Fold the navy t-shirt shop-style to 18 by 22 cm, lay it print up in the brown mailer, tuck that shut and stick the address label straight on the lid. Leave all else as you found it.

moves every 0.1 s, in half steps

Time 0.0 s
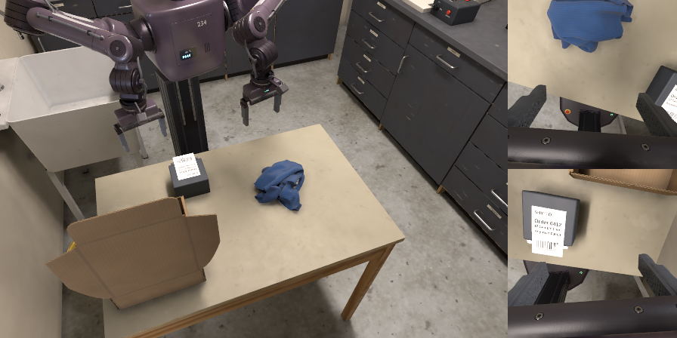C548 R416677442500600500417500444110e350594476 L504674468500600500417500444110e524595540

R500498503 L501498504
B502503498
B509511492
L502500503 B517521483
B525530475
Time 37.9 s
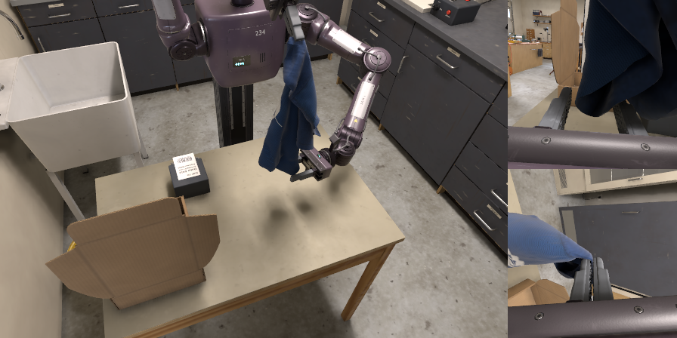C548 R522587425528558423520418446002e434567496 L522690423412491453453500588049e603657522

L497498502
hold
L498498501
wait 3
L497498502500500500488
hold
hold
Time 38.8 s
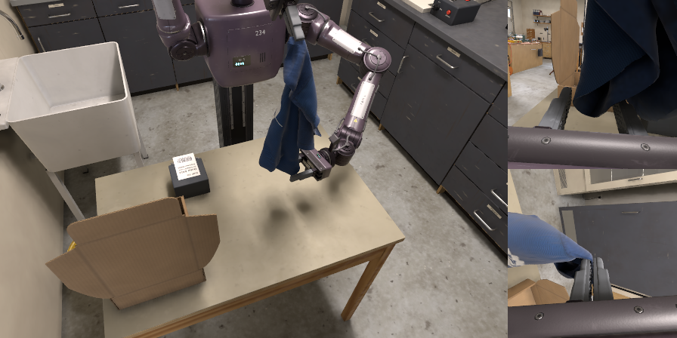C548 R522587425528558423520418446002e434567496 L522690423412491453453500588049e604656521

hold
L498498501500500500490
L498498501500500500490
L498498501500500500497
hold
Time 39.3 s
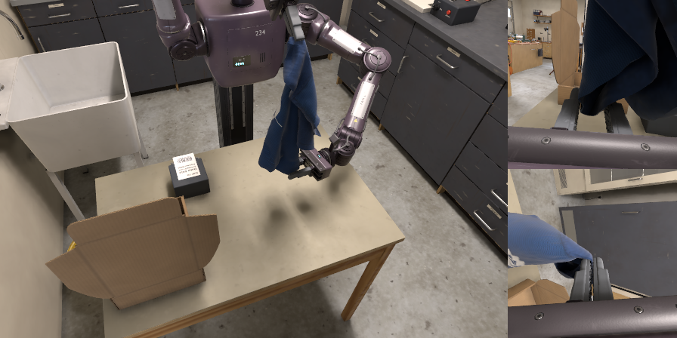C548 R522587425528558423520418446002e434567496 L522690423412491453453500588027e603656522

hold
L497500502500500500508
hold
hold
L498498501500500500490
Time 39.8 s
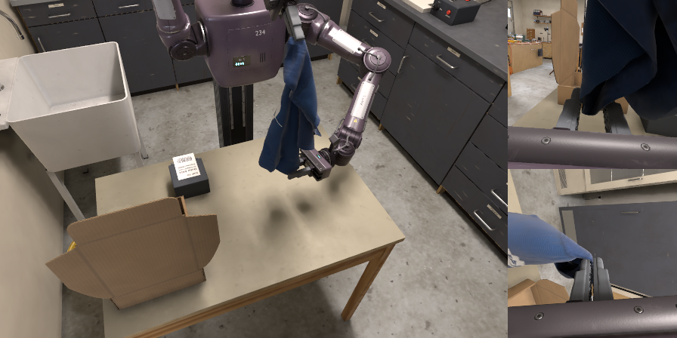C548 R522587425528558423520418446002e434567496 L522691423412491453453500588025e603657522

L498498501500500500490
L497498502500500500490
hold
hold
L498498501499500498497
hold
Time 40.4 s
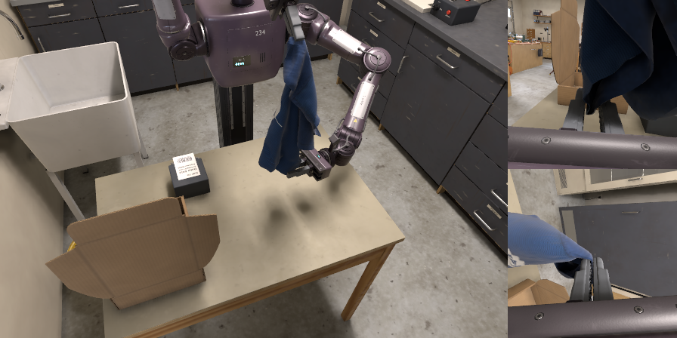C548 R522587425528558423520418446002e434567496 L522690423412491453453500588015e603657521

L498498501500500500500
hold
hold
L497498502500500500494
L497498502500500500494
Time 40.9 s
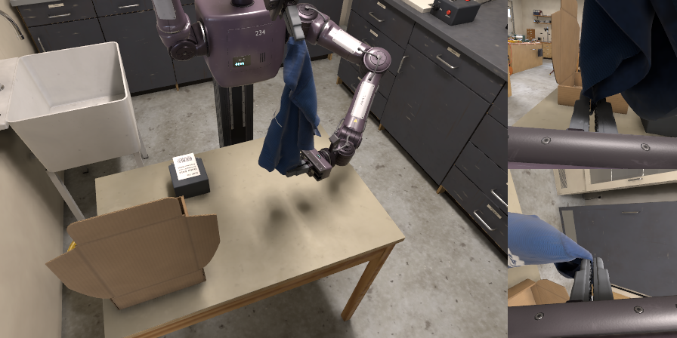C548 R522587425528558423520418446002e434567496 L522690423412491453453500588004e603657521

L498498501500500500495
hold
hold
hold
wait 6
R486504498502498496500 L508494507499500493500
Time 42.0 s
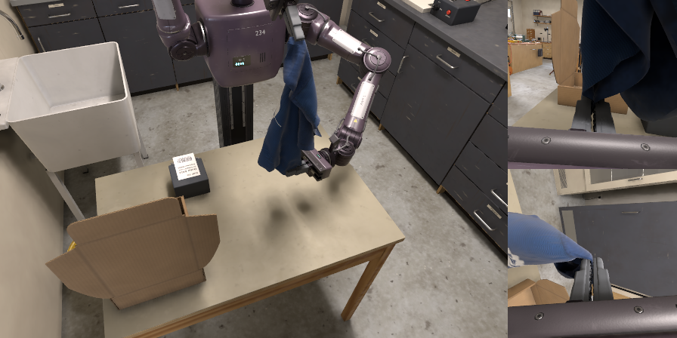C548 R522587425528558423519418446002e434567496 L522690423412492453453500588003e603657521

R473510496505496491500 L520486509500500487500
R460518491510494487500 L531478514499498480500
R450524489513494484500 L538474519500500474500
R447528488515494483500 L541470519502500473500
R450530489515492483500 L542468518502500473500
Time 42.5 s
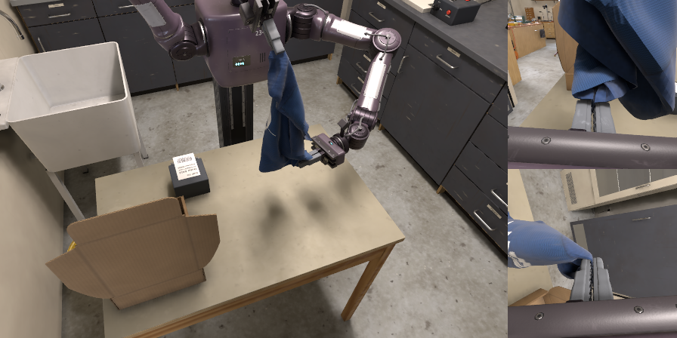C548 R511594422540561432512423438002e417573488 L533684427413510452453509588003e610643529

R454530490515492483500e430540476 L541466519500500472500e516436530
R455532492516492482500 L538466519500500472500e511438530
R458534495516492482500e441554470 L535464518499498473500e508446529
R463536496515494483500e447560465 L532464515500498474500
R468536495515494483500e453558473 L530462515502500473500
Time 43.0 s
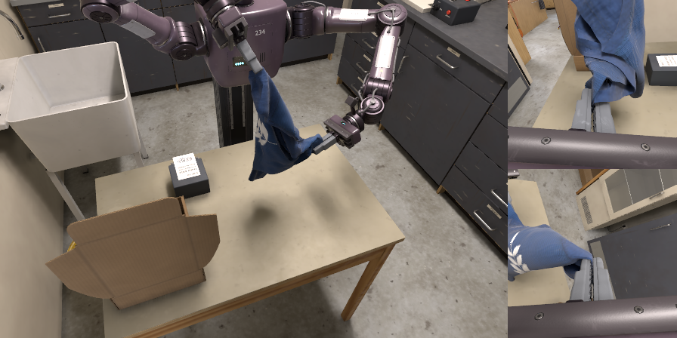C548 R500603419555563444505431428002e399587481 L543675431419533451456520587003e614627539

R472538497516492485500 L528462513500500472500
R474540500516492485500 L524460514500500472500e500468523
R478540502515494483500 L520458512502498473500e498472517
R482540504515494483500 L514458512500498474500
R488540504515492483500 L512456508499500473500
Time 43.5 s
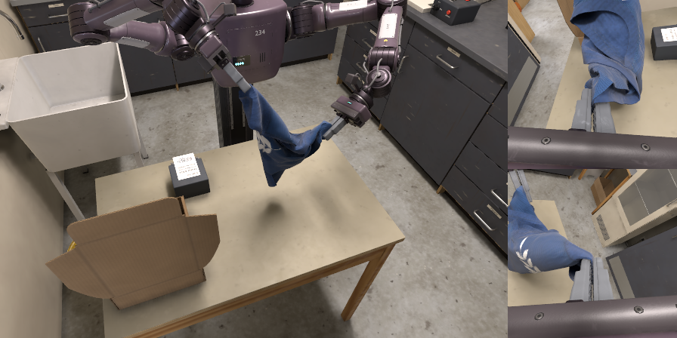C548 R495615419568560458500442418002e387602479 L549664434431552451461531587003e613617545

R493540508515492483500 L508458507499498473500
R497542510516492482500 L505458503499494473500
R499540508516492482500 L504460505497490474500
R500538510515494483500 L504460505494488477500
R503538510515494483500 L504458505494488477500
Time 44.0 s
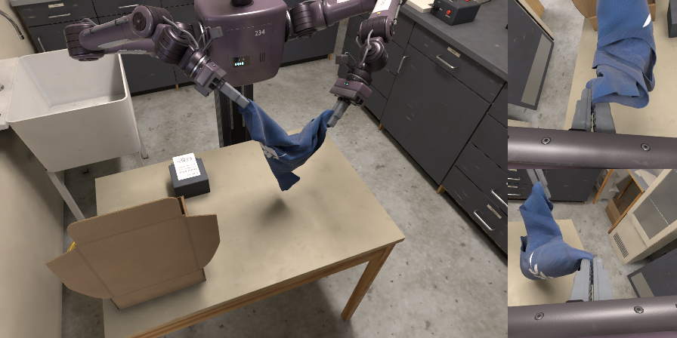C548 R494626421579553471498455411002e379615479 L551653435449566444463542583003e610607548

R503540510515492483500 L502456506495488478500e481460502
R502542509515492483500 L502454503495486478500e478456502
R502544512515492483500 L501454504494486477500e474456500
R502546512516492482500 L502454506494488477500
R503546510516492482500 L502452506494488477500
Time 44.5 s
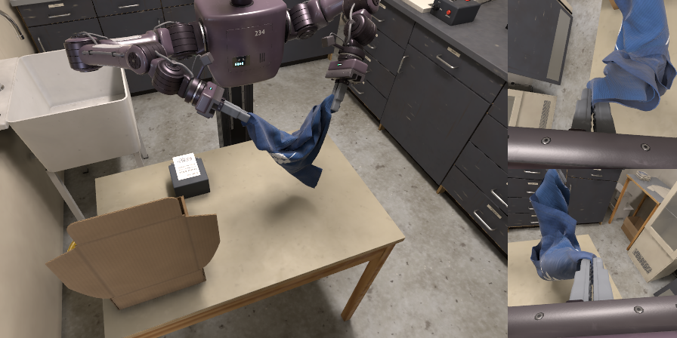C548 R495639423589543485498469405002e375625482 L551640436472572436464554576003e604596549

R506550513515492483500 L501450504494488477500
R506550513515494483500 L501450507494486477500
R506550513515494483500 L501448507494486477500e470468488
R507550512515492483500 L498448507494488477500e468468485
R510552513515492483500 L499448506494488477500e465466485
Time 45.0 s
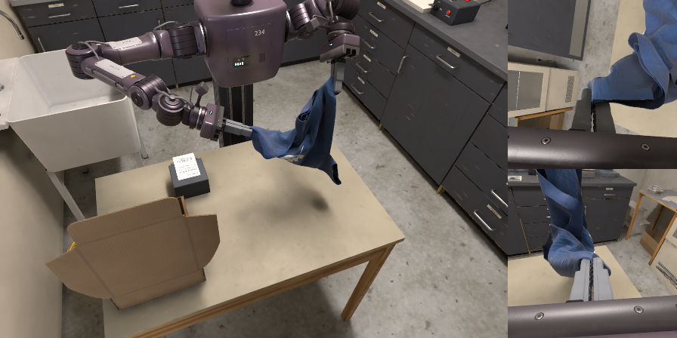C548 R497653425596529496502483401002e373631483 L551626437496572430469565569003e596586548

R511554514515492483500 L498446507494488477500e462468481
R511556517515494483500 L496444508495486478500
R511556514515494483500 L495444507495486478500
R512552516515492483500e522504473 L495446507494488479500
R514548514513494484500e522506470 L495450507494490479500
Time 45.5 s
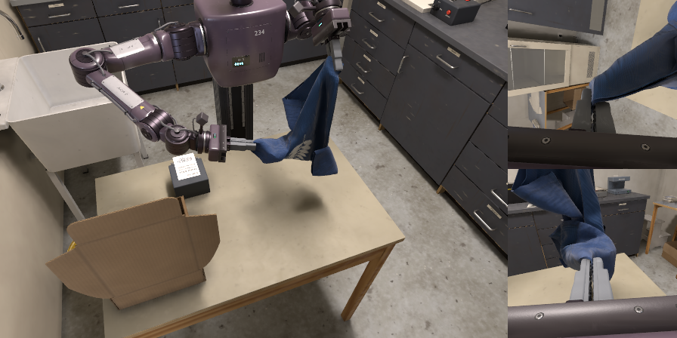C548 R500669429599513506507496400002e376634478 L550612438519567428475574562003e584576545

R512534511510496490500 L498462507496492485500
R507524509508498494500 L499476506497494490500
R505510506503498498500 L501488504
hold
R502498503
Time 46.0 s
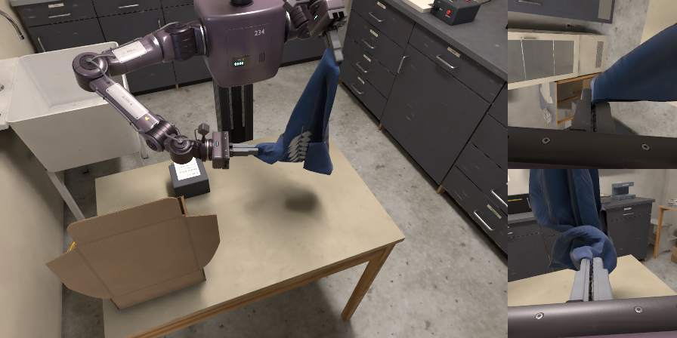C548 R501673430599509509509501400002e378636475 L549607438526564428478577561003e577572545

hold
hold
hold
hold
R504498502 L505498506
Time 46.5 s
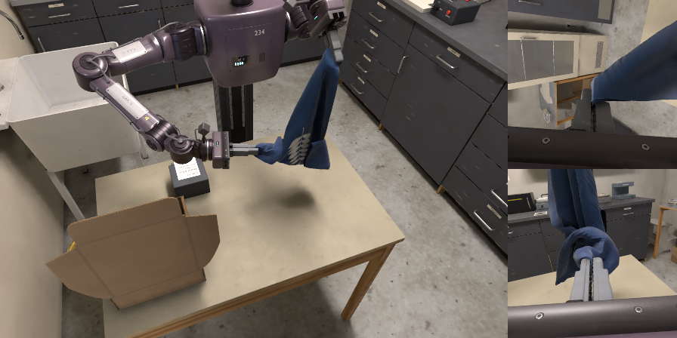C548 R501673430599509509509501400002e378636475 L549607438526564428478576561003e577572545

hold
R502498503
hold
hold
hold
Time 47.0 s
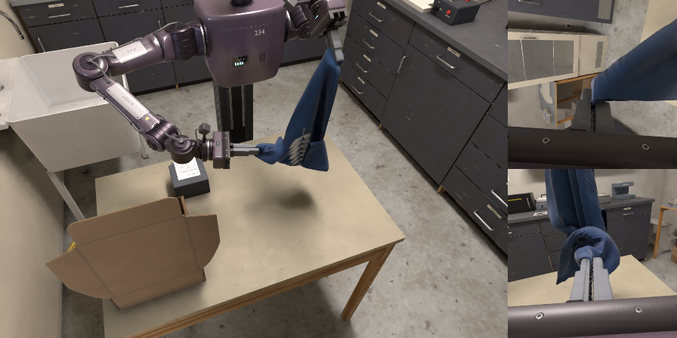C548 R502673430599509509509501400002e379636475 L550607438526564428478576561003e578572545

hold
hold
hold
hold
hold
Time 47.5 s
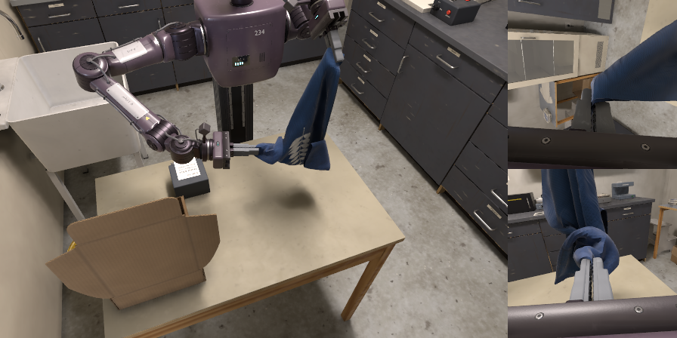C548 R502673430599509509509500400002e379636475 L550607438526564428478576561003e578572545

hold
hold
hold
hold
hold
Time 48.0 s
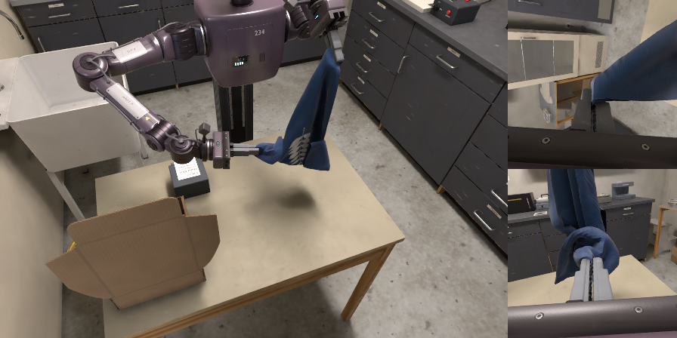C548 R502673430599509509509500400002e379636475 L550607438526564428478576561003e578572545

hold
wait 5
R501498504500500500515
hold
hold
R501498502
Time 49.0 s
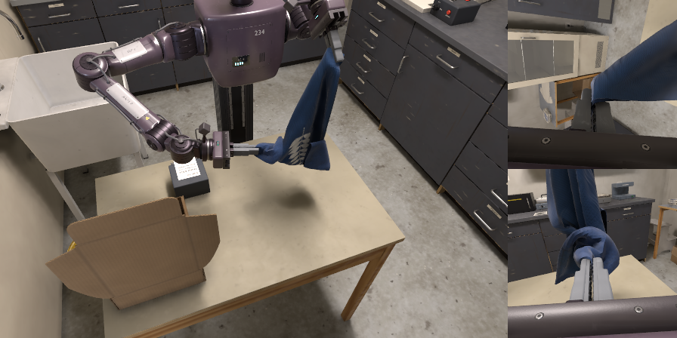C548 R502673430599509509509500400006e378636475 L550607438526564428478576561003e578572545

hold
hold
hold
hold
R501498504500500500516
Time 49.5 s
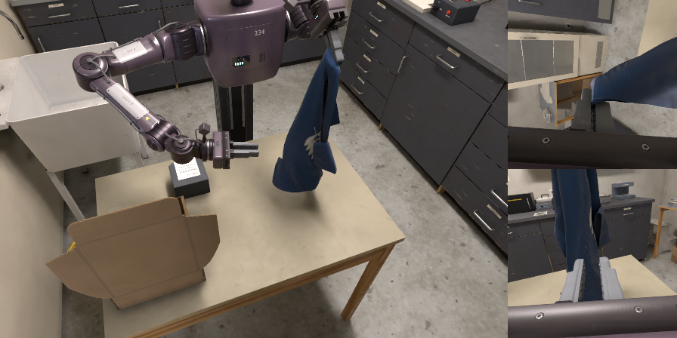C548 R502673430599509509509501400017e379636475 L550607438526564428478576561003e578572545

hold
hold
hold
hold
hold
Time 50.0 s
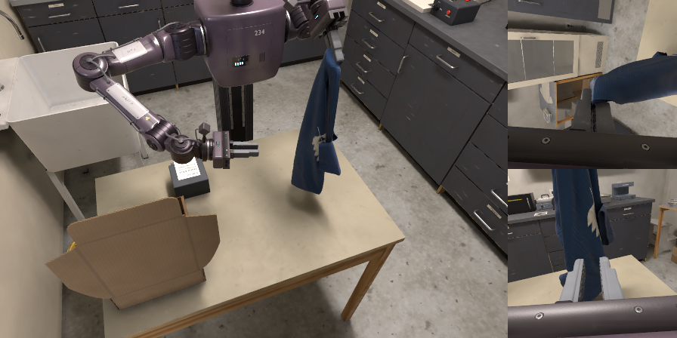C548 R502673430599509509509501400017e379636475 L550607438526564428478576561003e578572545

hold
hold
hold
hold
R501498502500500500517
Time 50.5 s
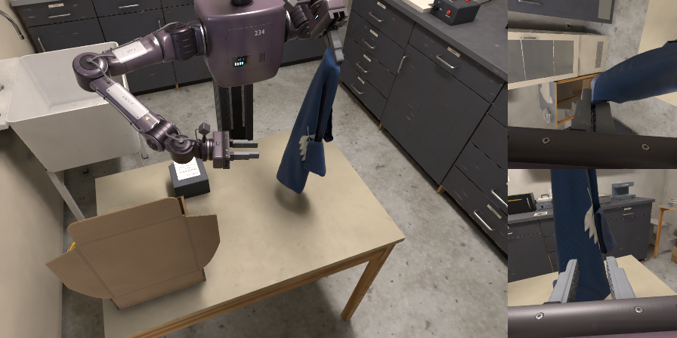C548 R502673430599509509509501400033e379636475 L550607438526564428478576561003e578572545

hold
hold
hold
hold
hold
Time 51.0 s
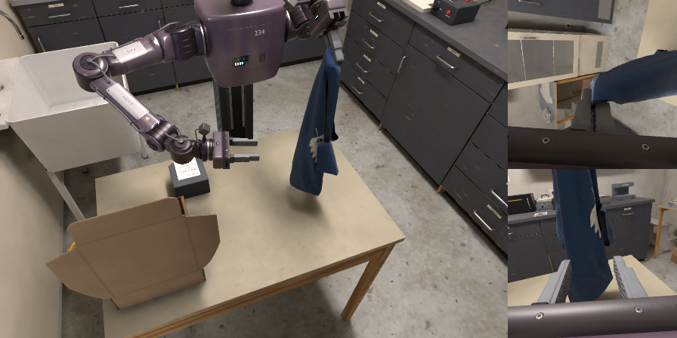C548 R502673430599509509509501400050e379636475 L550607438526564428478576561003e578572545

hold
hold
hold
hold
hold
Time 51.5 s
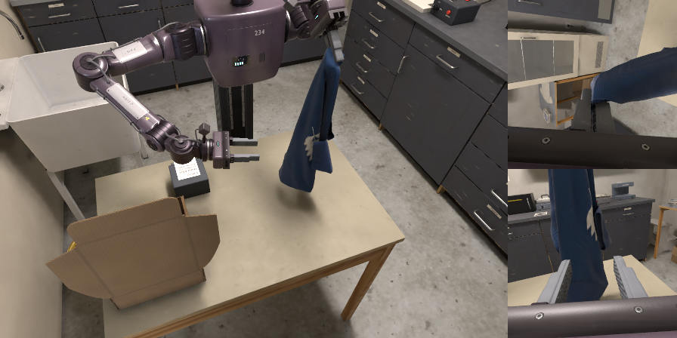C548 R502673430599509509509501400050e379636475 L550607438526564428478576561003e578572545

hold
hold
hold
hold
hold
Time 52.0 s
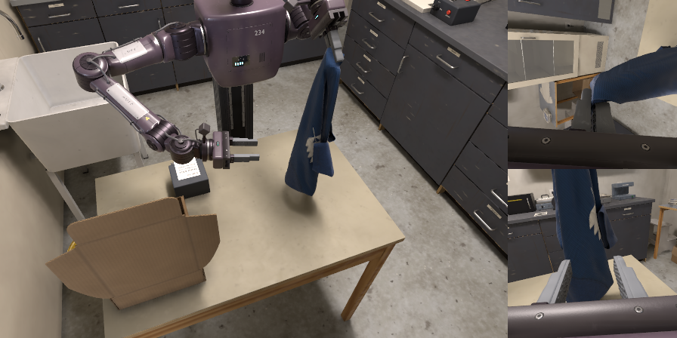C548 R502673430599509509509501400050e379636475 L550607438526564428478576561003e578572545

hold
hold
hold
hold
hold
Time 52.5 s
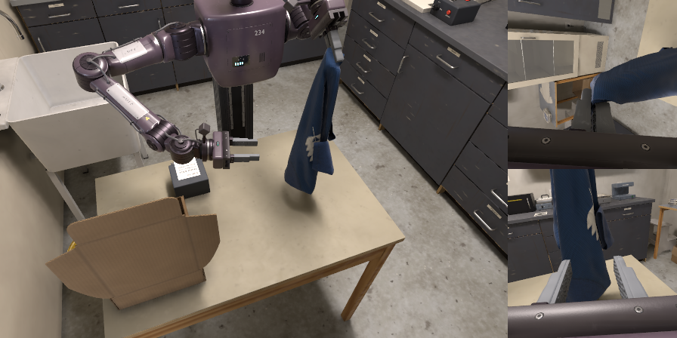C548 R502673430599509509509501400050e379636475 L550607438526564428478576561003e578572545

hold
hold
hold
hold
hold
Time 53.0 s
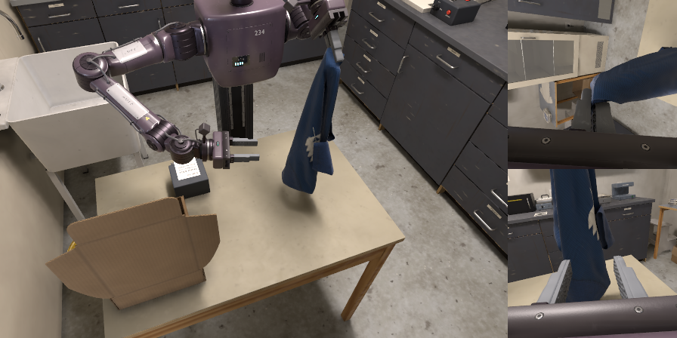C548 R502673430599509509509501400050e379636475 L550607438526564428478576561003e578572545

hold
hold
hold
hold
hold
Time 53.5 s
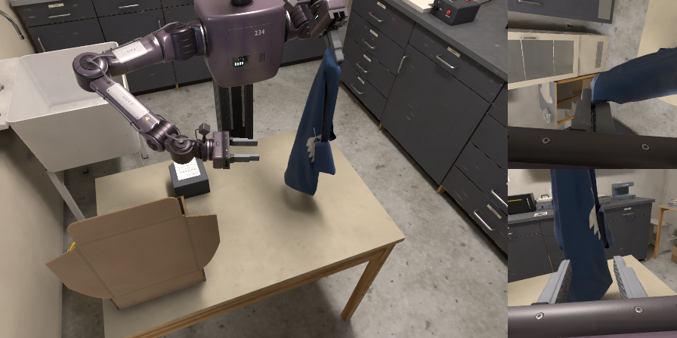C548 R502673430599509509509501400050e379636475 L550607438526564428478576561003e578572545

hold
hold
hold
hold
hold
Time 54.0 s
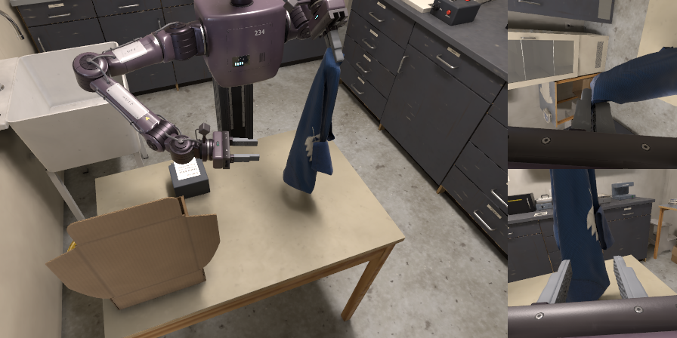C548 R502673430599509509509501400050e379636475 L550607438526564428478576561003e578572545

hold
hold
hold
hold
hold
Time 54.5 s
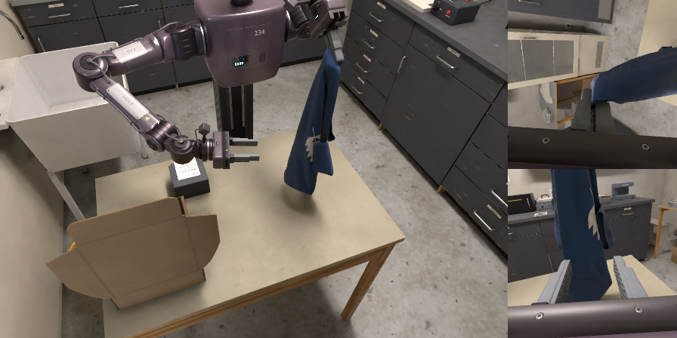C548 R502673430599509509509501400050e379636475 L550607438526564428478576561003e578572545

hold
hold
hold
hold
hold
hold
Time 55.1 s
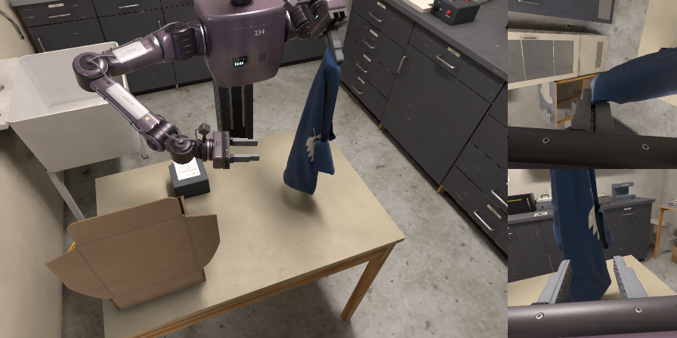C548 R502673430599509509509501400050e379636475 L550607438526564428478576561003e578572545

hold
hold
hold
hold
hold
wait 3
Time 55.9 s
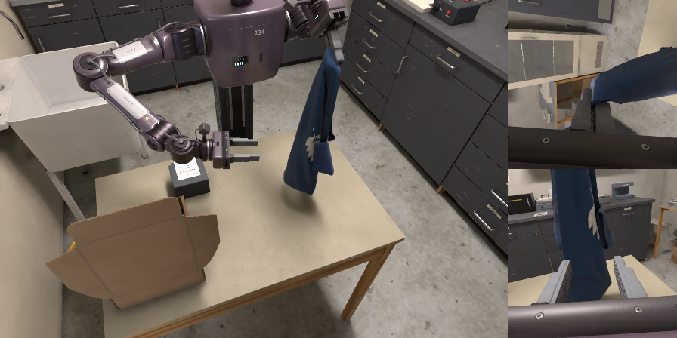C548 R502673430599509509509501400050e379636475 L550607438526564428478576561003e578572545

hold
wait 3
L504500502502502493500
L507500499506504488500
L509498498509504483500
L510498497511506476500
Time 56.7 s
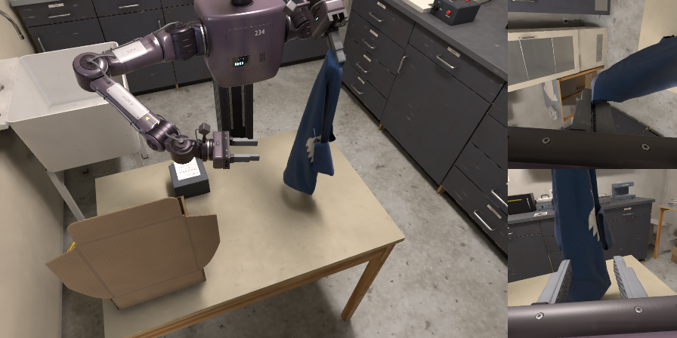C548 R502673430599509509509501400050e379636475 L551607438531565431488575565003e575571544

L510498497512506473500
L513498497512506473500
L513498497513506474500
L513496497513508474500e462490487
L513498497514508473500
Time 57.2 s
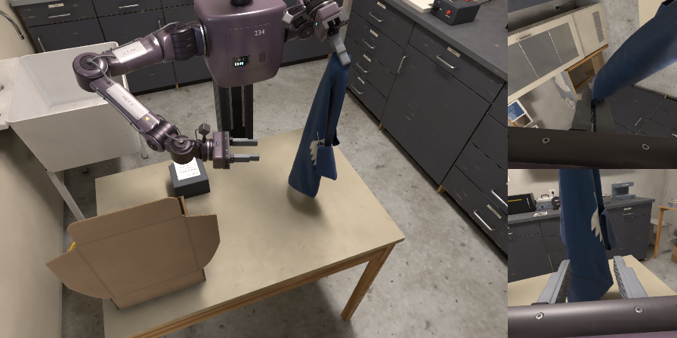C548 R502673430599509509509501400050e379636475 L554607436543564437511566575003e566568541

L510498497513506472500
L510498497512506473500
L512496496513506474500
L512496496513508474500
L512498496513508474500
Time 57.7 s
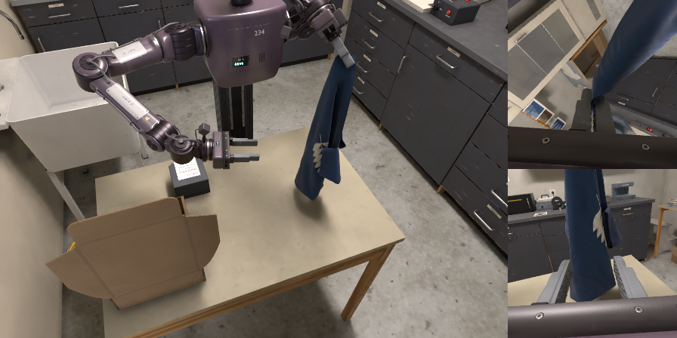C548 R502673430599509509509501400050e379636475 L557607433555559442531550581003e557567537

L513498497513506474500
L512496496513506472500
L509496495513506472500
L510496497513506474500e466500489
L512496496513506474500
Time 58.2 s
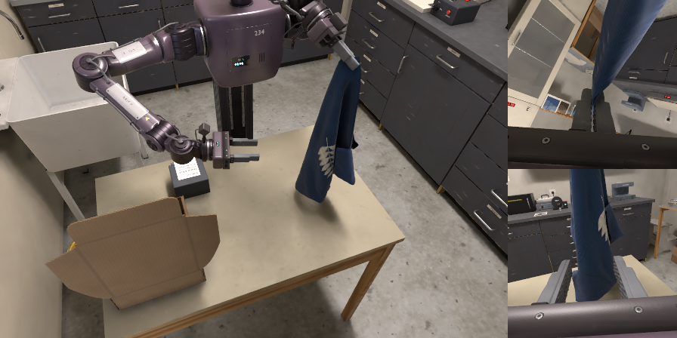C548 R501673430599509509509501400050e379636475 L559606431566551446546530584003e549567535

L512496496513508474500
L512496496513508474500
L512496496513506474500
L510496497511506476500
L509496498510506477500
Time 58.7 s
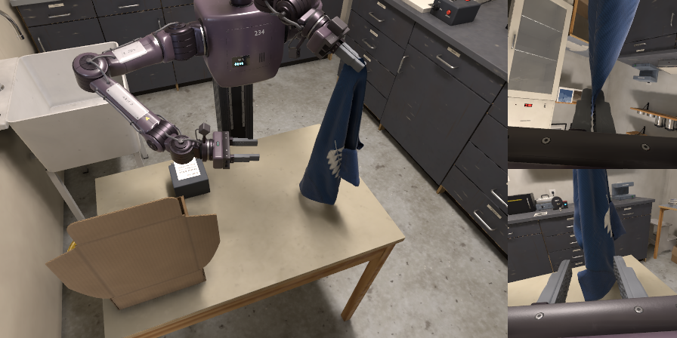C548 R502673430599509509509501400050e379636475 L562606429574541447556507583003e543567532

L507496499509504483500
L506496501507502489500
hold
hold
hold
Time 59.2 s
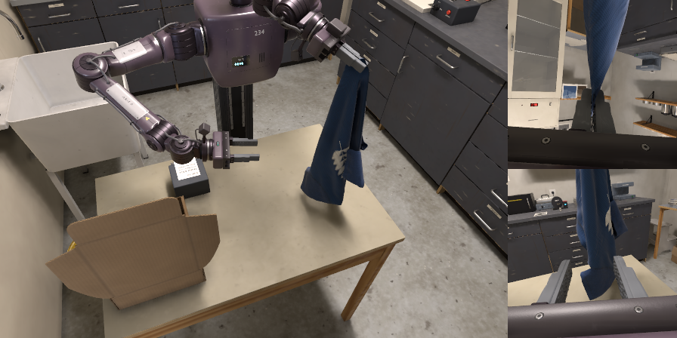C548 R502673430599509509509501400050e379636475 L563605429576538447557500582003e541568531

hold
hold
hold
hold
hold
